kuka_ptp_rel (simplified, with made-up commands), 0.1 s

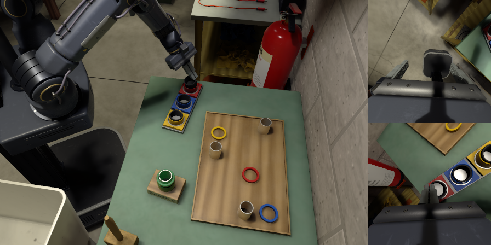R joints -14 57 1 96 -80 51 -25, 549 -163 83, 34 -42 -84, -93 -28 -24, 2. L joints -18 21 -5 107 -21 58 26, 416 159 243, 0 0 -100, 0 -100 0, 110. Torso joints 521. Base. Camera 168 -881 870, 25 54 -80, 90 -43 -1

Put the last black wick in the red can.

R: PTP_REL {A1 0.66, A2 1.86, A3 0.88, A4 -3.37, A5 2.98, A6 2.53, A7 -4.80}
R: GRIP(0.4)
